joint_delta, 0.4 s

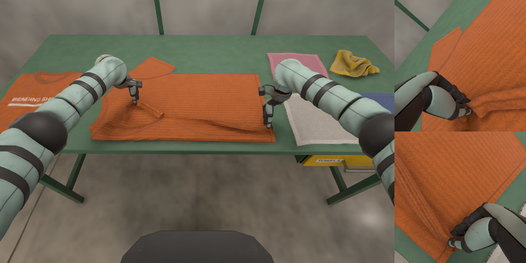R joints 62 40 -57 56 103 -100 56, 535 -256 854, -65 1 -76, 76 -1 -65, 0, tips 13 29 105, 18 41 105, 2 41 105. L joints 63 29 -43 39 69 -67 35, 664 248 853, -19 0 -98, -98 1 19, 0, tips 13 -30 106, 18 -41 105, 4 -40 106. Torso joints 291. Base. Head 0 50. Camera 111 0 1409, 58 0 -82, 0 -100 0

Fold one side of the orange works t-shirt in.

R500500500500500500500521t500489499i500520501m500521501 L499501500502500499501519t500512499i500480501m499480500 B500500500
